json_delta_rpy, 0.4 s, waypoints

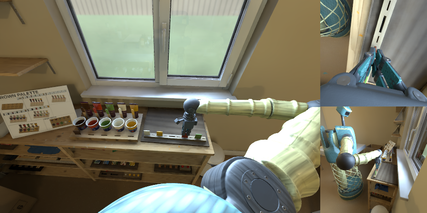R 402 -469 83, 0 0 -100, 75 -66 0, 4. Base. Head -37 42. Camera 118 -51 741, 60 -44 -67, -60 -80 0

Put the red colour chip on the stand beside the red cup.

{"arm": {"position": {"x": 18.2, "y": 24.1, "z": 54.2}, "rotation": {"roll": -0.1, "pitch": 0.0, "yaw": 0.0}, "grip": 0.00}, "base": {"forward": -0.1, "left": 0.1, "turn_left": 0.0}}
